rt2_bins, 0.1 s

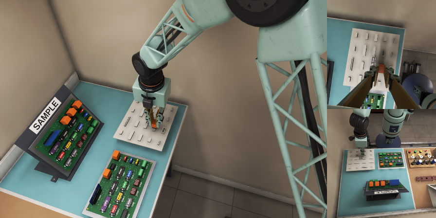R 619 -393 99, 1 -6 -100, -100 -2 -1, 19. Camera 388 164 907, 21 -60 -77, -95 -32 -1

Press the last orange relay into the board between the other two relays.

0 128 128 121 128 128 128 241
